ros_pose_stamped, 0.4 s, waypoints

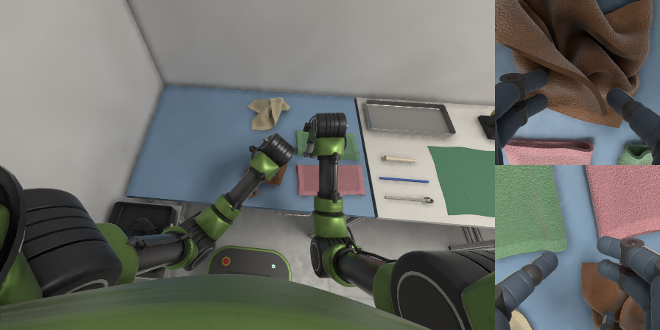R 546 -183 903, 0 0 -100, -100 7 0, 34, tips 0 -26 146, 12 25 146, -12 25 146. L 483 -46 857, 0 0 -100, 100 0 0, 51, tips 0 35 145, 12 -34 147, -12 -34 147. Base. Head 6 63. Camera 96 6 1602, 45 5 -89, 10 -99 0
right_pose: {position: {x: 0.5462, y: -0.1831, z: 0.9029}, orientation: {x: 0.684, y: -0.730, z: 0.002, w: 0.001}}
right_gripper: {position: 0.0339}
right_thumb: {thumb_x: 0.0000, thumb_y: -0.0261, thumb_z: 0.1457}
right_index: {index_x: 0.0115, index_y: 0.0251, index_z: 0.1462}
right_middle: {middle_x: -0.0115, middle_y: 0.0247, middle_z: 0.1464}
left_pose: {position: {x: 0.4832, y: -0.0462, z: 0.8571}, orientation: {x: 0.706, y: 0.708, z: 0.000, w: 0.000}}
left_gripper: {position: 0.0514}
left_thumb: {thumb_x: 0.0000, thumb_y: 0.0348, thumb_z: 0.1455}
left_index: {index_x: 0.0115, index_y: -0.0338, index_z: 0.1468}
left_middle: {middle_x: -0.0115, middle_y: -0.0336, middle_z: 0.1466}
base: {forward: 0.0000, left: 0.0000, turn_left: 0.000}
head: {pan: 0.101, tilt: 1.100}

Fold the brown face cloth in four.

right_thumb: {thumb_x: 0.0000, thumb_y: -0.0265, thumb_z: 0.1449}
right_index: {index_x: 0.0115, index_y: 0.0252, index_z: 0.1462}
right_middle: {middle_x: -0.0115, middle_y: 0.0253, middle_z: 0.1464}
left_pose: {position: {x: 0.4858, y: -0.0455, z: 0.8559}, orientation: {x: 0.706, y: 0.708, z: 0.000, w: 0.001}}
left_gripper: {position: 0.0412}
left_thumb: {thumb_x: 0.0000, thumb_y: 0.0298, thumb_z: 0.1455}
left_index: {index_x: 0.0115, index_y: -0.0289, index_z: 0.1468}
left_middle: {middle_x: -0.0115, middle_y: -0.0286, middle_z: 0.1467}
base: {forward: 0.0000, left: 0.0001, turn_left: 0.000}
head: {pan: 0.103, tilt: 1.100}
